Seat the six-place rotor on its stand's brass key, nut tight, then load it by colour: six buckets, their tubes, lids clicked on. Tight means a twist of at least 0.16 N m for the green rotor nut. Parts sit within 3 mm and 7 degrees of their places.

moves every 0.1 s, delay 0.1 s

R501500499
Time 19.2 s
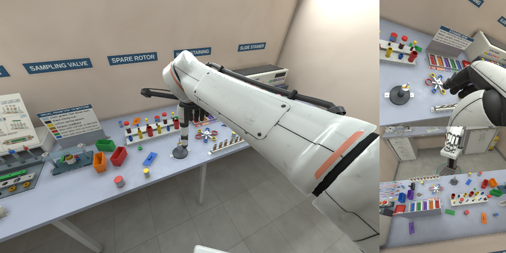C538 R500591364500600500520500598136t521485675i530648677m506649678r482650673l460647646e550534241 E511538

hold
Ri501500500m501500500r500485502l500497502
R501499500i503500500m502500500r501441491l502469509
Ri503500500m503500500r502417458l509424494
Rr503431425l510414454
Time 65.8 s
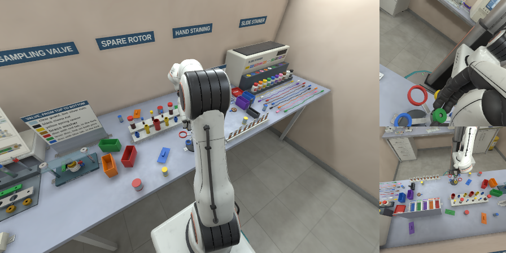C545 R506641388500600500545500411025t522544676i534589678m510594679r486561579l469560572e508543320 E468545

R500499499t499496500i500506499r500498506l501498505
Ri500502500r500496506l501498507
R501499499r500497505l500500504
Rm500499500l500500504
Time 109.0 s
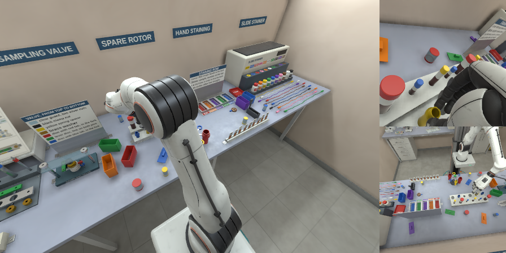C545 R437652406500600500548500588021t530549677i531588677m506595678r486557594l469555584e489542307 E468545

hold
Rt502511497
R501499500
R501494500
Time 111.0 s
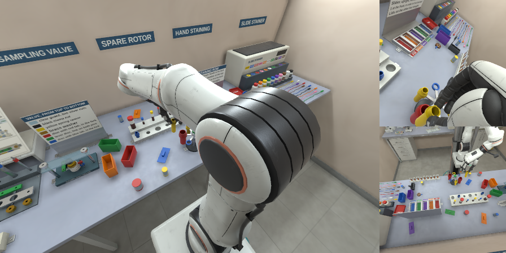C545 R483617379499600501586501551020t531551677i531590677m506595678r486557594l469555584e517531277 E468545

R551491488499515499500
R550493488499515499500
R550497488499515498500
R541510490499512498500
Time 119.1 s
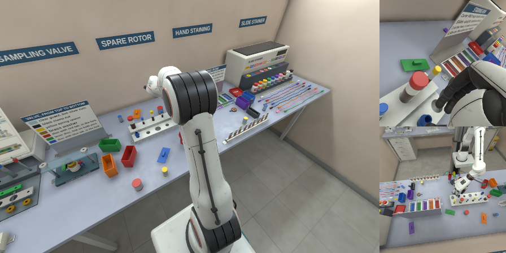C545 R479649432500600500563500578035t531538677i530594678m506595678r486557594l469555584e500543316 E468545

R500517499
R500515499
R501510499
R501504499
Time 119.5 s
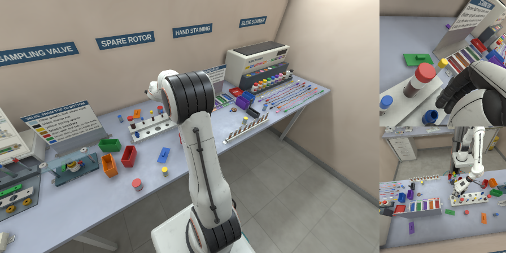C545 R478656432500600500563500578035t531538677i530594678m506595678r486557594l469555584e499544318 E468545

R501501499
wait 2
Rt498505501i502497500
Ri501493498
Rt498506500i501493498
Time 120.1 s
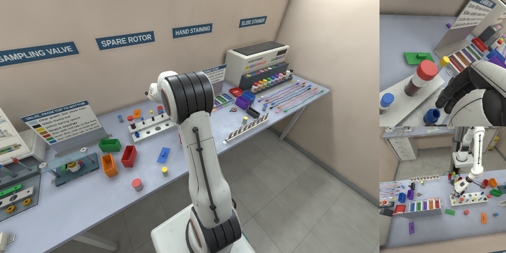C545 R479658432500600500562500578034t531539677i530593678m506595678r486557594l469555584e498545319 E468545

Rt500508499i500493498
Rt501509499i500493498
Rt501508500i499493498
Rt501508499i499493498
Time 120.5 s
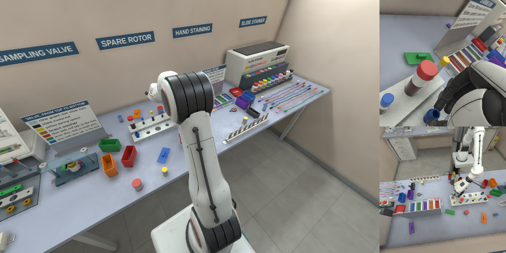C545 R479658432500600500562500578021t530547677i531585676m506595678r486557594l469555584e498545319 E468545

Rt502510498
Rt502513497
hold
Rt502513497
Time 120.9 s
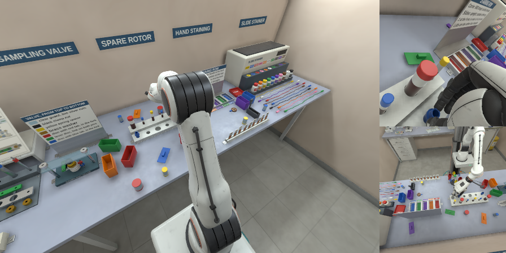C545 R479657432500600500562500578019t530549678i531585676m506595678r486557594l469555584e498545319 E468545

Rt502512497
R500499499
R501494499
R501487499
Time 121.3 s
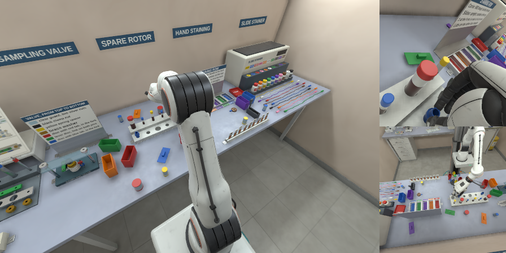C545 R478657432500600500562500578018t531551678i531586677m506595678r486557594l469555584e498544319 E468545

R503475500500501500500
R508466499500502500500
R522466497500507500500
R534471493500511500500
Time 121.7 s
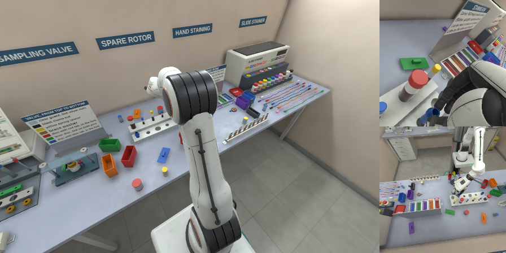C545 R480648431500600500564500577018t531551678i531586677m506595678r486557594l469555584e500542315 E468545

R539476486500511500500
R538478477499510500500
R535482469499510500500
R533484464500509499500
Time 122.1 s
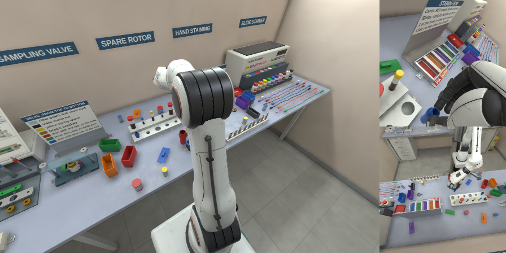C545 R495637426499600500575500566018t532551678i531586677m506595678r486557594l469555584e506538308 E468545

R530486460500507499500
R528487459499506499500
R525489463499506499500
R522491468499506499500
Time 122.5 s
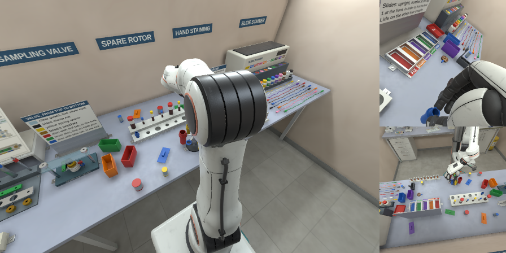C545 R508631410499600501582500557018t532551678i531586677m506595678r486557594l469555584e513533292 E468545

R515496478
R509501487498502499500
hold
R501501498499500500500
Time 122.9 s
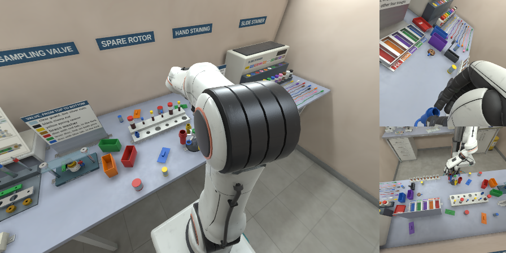C545 R515629400500600501585500552018t532551678i531586677m506595678r486557594l469555584e515531283 E468545

hold
hold
R499504499
R499510498
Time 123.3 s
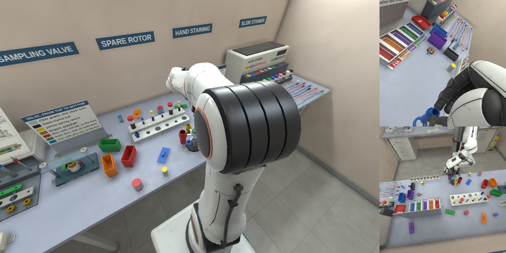C545 R516629399500600500585500552018t532551678i531586677m506595678r486557594l469555584e516531283 E468545

R499513497
R499514498
R500518499
R500521500
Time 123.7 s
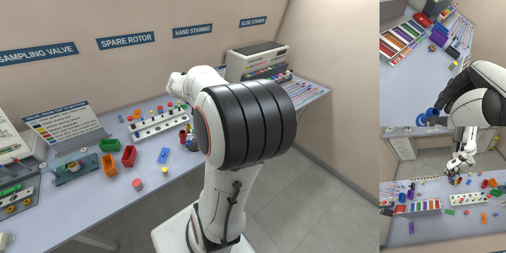C545 R515634398500600500585500552018t532551678i531586677m506595678r486557594l469555584e515531285 E468545

R500519499
R500515499500500500500
R500507499
R500501500
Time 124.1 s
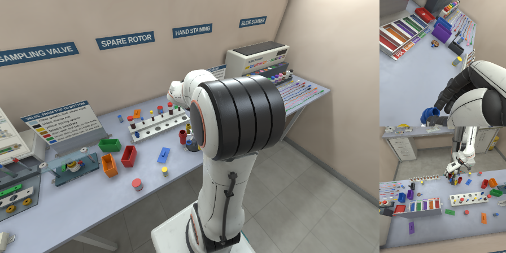C545 R515643398500600499585501552018t532551678i531586677m506595678r486557594l469555584e514532288 E468545

hold
hold
Rt504495500i500503500
Rt508497499i499503500
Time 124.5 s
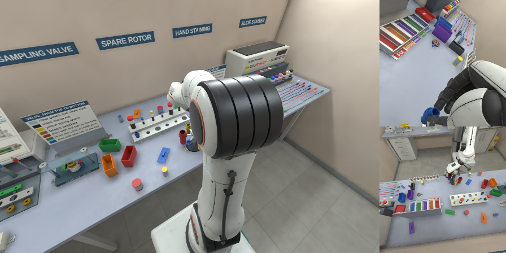C545 R515643399500600500585500552018t532551678i531586677m506595678r486557594l469555584e514532289 E468545

Rt508497498i499503500
Rt503496499i500503500
Rt496494500i500504500
Rt493492501i500504501
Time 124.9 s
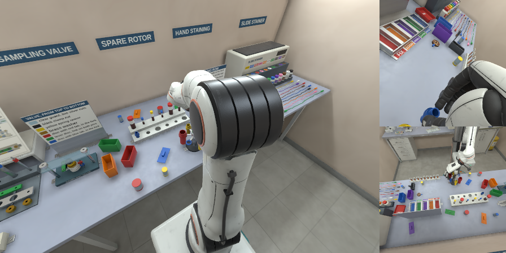C545 R515643399500600500585500552024t540547676i530590677m506595678r486557594l469555584e514532288 E468545

Rt493493500i500502501
hold
Rt498498500
hold
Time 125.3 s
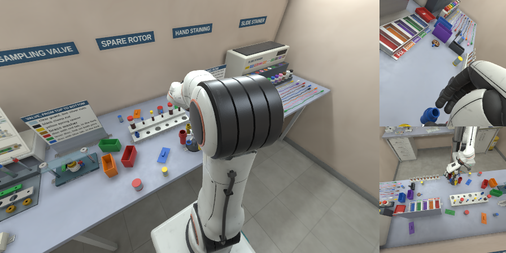C545 R515643399500600500585500552034t532539677i530593678m506595678r486557594l469555584e514532288 E468545

hold
R500493499
R499485499
R492475500
R483471500500499500500
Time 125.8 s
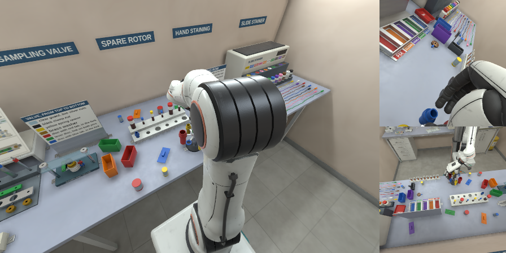C545 R515640398500600500585500552035t531538677i530593678m506595678r486557594l469555584e514532287 E468545

R467481499499498500500
R454496499499498500500
R447504500500497500500
R445506499500497500500
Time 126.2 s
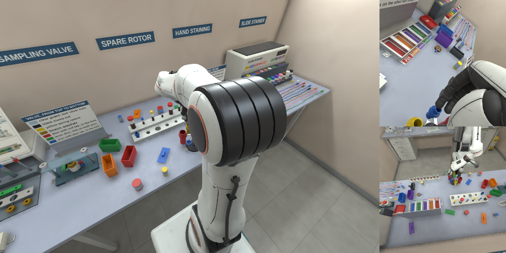C545 R502632398500600500584500554035t531538677i530593678m506595678r486557594l469555584e513532287 E468545

R446505499500497501500
R447505499500497501500
R447505499499497501500
R446505499499497501500
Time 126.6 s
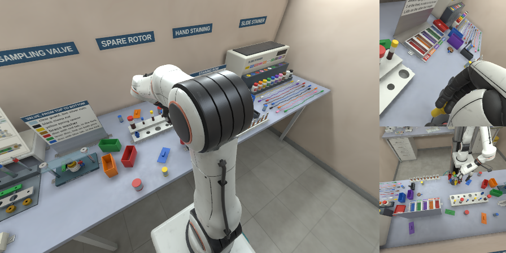C545 R478635398501600500582499557035t531538677i530593678m506595678r486557594l469555584e506534294 E468545

R447505499500496502500
R447505499500496502500
R448505499500497501500
R447505499500497501500
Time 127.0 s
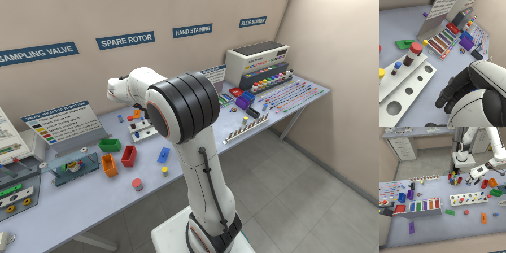C545 R455637398501600500579499561035t531538677i530593678m506595678r486557594l469555584e495537301 E468545

R447505499500497501500
R449506499500497502500
R458514499500497502500
R467522499
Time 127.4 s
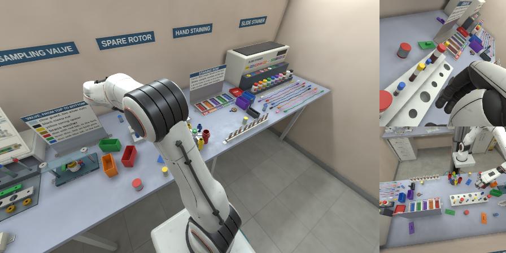C545 R432639397501600500577499564035t531538677i530593678m506595678r486557594l469555584e483544307 E468545

R482522500500499501500
R494517500
R501508500
R502502500
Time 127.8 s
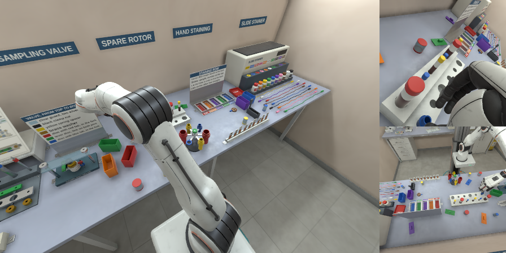C545 R422648397501600500575499566035t531538677i530593678m506595678r486557594l469555584e475550310 E468545

hold
hold
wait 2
R502499500
hold
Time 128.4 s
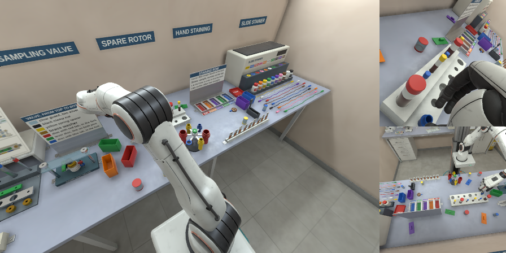C545 R422649397500600500575500566035t531538677i530593678m506595678r486557594l469555584e476550310 E468545

hold
hold
R502503499
R502508499
R502514498
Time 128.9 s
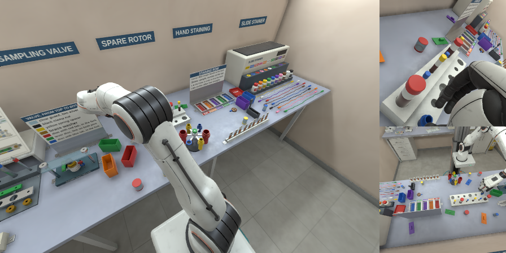C545 R422649397500600500575500566035t531538677i530593678m506595678r486557594l469555584e476550310 E468545

R501517498
R501514499500499501500
R501510500
hold
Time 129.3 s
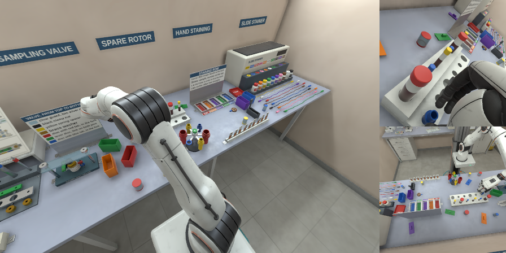C545 R422656397500600500575500566035t531538677i530593678m506595678r486557594l469555584e474551311 E468545

hold
R501499499
hold
hold
hold
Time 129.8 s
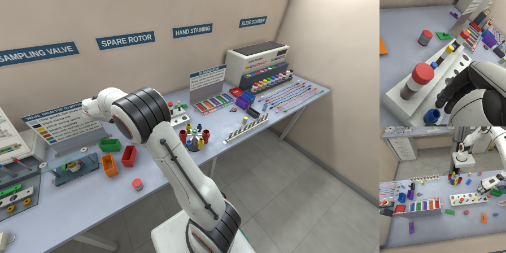C545 R422658397500600500575501566035t531538677i530593678m506595678r486557594l469555584e474551311 E468545

Rt498505501i501497500
Ri501493498
Rt499506500i501493498
Rt500509499i500493498
Rt501509499i499493498
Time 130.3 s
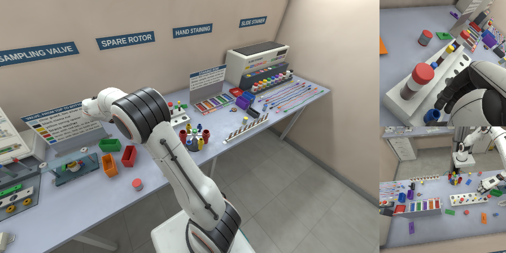C545 R422658397500600500575501566025t530544678i531586676m506595678r486557594l469555584e474551311 E468545

Rt501508499i499493498
Rt501509499i499493498
Rt502511498
Rt502513497
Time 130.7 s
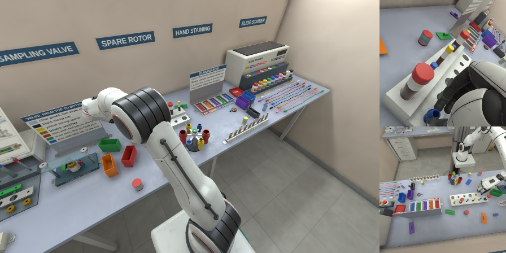C545 R422657397499600500575501566020t530548678i531584676m506595678r486557594l469555584e474551311 E468545

Rt502513497
Rt502512497
hold
R502499500
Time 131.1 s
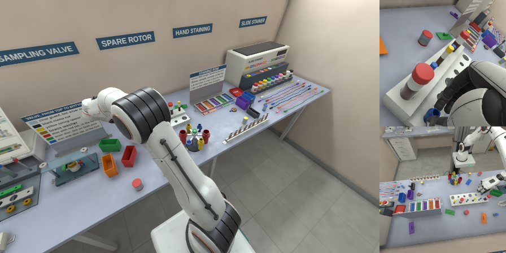C545 R422657397499600500575501566018t531550678i531586676m506595678r486557594l469555584e474551311 E468545

R502494500
R502487500
R504475499501501500500
R509467497501504500500
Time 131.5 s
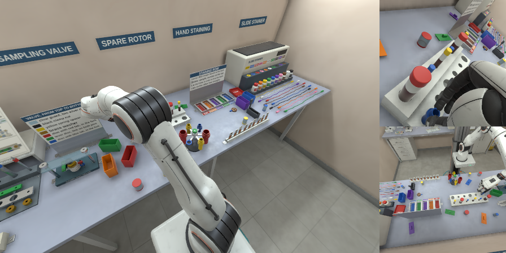C545 R423654397499600500575501566018t532551678i531586676m506595678r486557594l469555584e475550311 E468545

R524471492500509500500
R538480488499514499500
R545484485499517499500
R545484484500518500500
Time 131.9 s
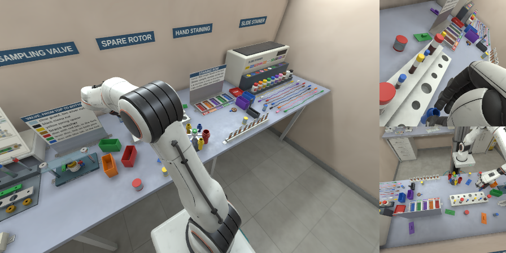C545 R434643393499600500584500554018t532551678i531586676m506595678r486557594l469555584e481545307 E468545

R546484484500518499500
R546485485499518499500
R546486485499518499500
R546485484499518499500
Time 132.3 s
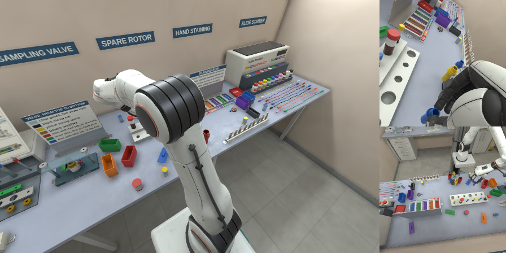C545 R453636386498600501596501529018t532551678i531586676m506595678r486557594l469555584e491539302 E468545

R546484484499518498500
R545485485499518498500
R545486485499518499500
R546485484499518499500
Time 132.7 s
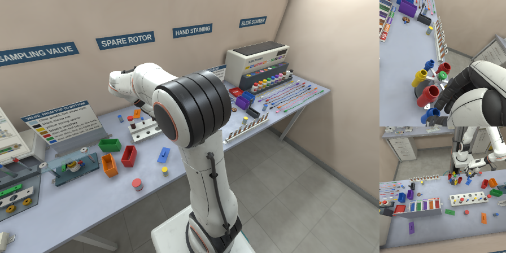C545 R473630380499600501600501503018t532551678i531586676m506595678r486557594l469555584e501535297 E468545

R546485484499518499500
R545487485499517498500
R539496487499515498500
R532506489499513499500
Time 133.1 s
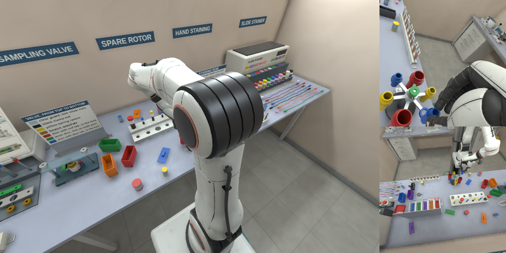C545 R492624374499600501597501478018t532551678i531586676m506595678r486557594l469555584e509533290 E468545

R519512493499508499500
R508513497
R501508499
hold
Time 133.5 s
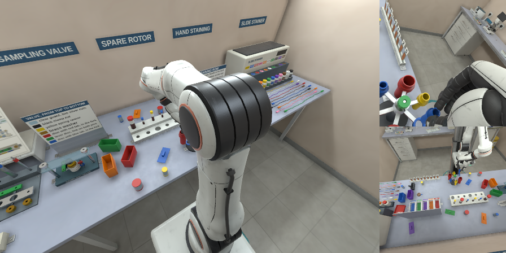C545 R499629371499600500595501468018t532551678i531586676m506595678r486557594l469555584e511532289 E468545

hold
R500505500
R498511500
R498514499
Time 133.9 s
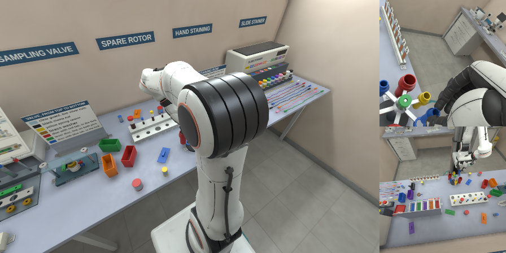C545 R498631371500600500595500468018t532551678i531586676m506595678r486557594l469555584e510532290 E468545

R499514500
R500517499500500501500
R501521499
R502519499
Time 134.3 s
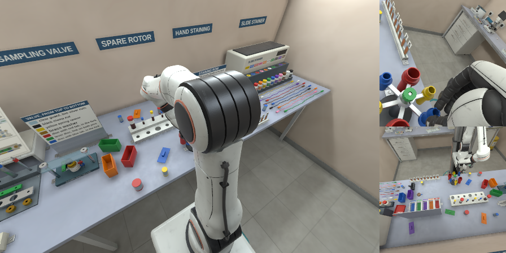C545 R498638371499600500595501468018t532551678i531586676m506595678r486557594l469555584e509533292 E468545

R501514500
R501507500
hold
hold
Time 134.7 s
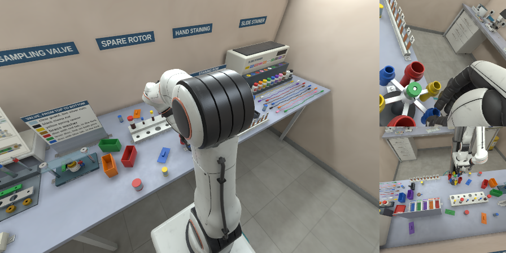C545 R498643371499600500595501468018t532551678i531586676m506595678r486557594l469555584e508533295 E468545

Rt503495500i500503500
Rt506497499i499503500
Rt508497498i499503500
Rt503496499i499503500
